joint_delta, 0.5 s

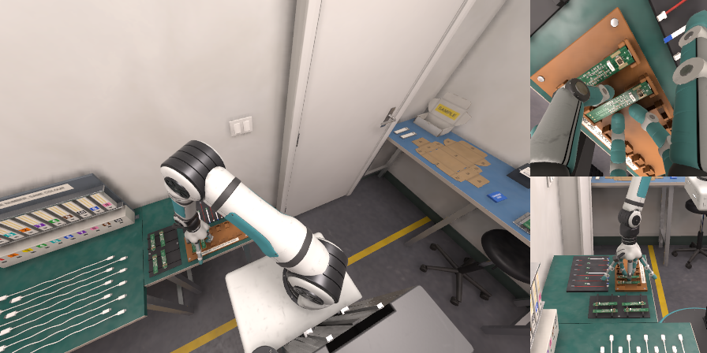R joints -38 52 107 0 21 125, 444 303 827, 0 0 -100, 5 -100 0, 28, tips 0 -22 147, 103 -33 138, 12 18 147, -13 17 147, -103 -33 138. Torso joints 790. Base. Camera 12 159 1731, 58 -26 -77, -40 -92 0

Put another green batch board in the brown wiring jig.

R433482436498582578501t500500500i507498494m500500500r500501500l493498494 B500500500
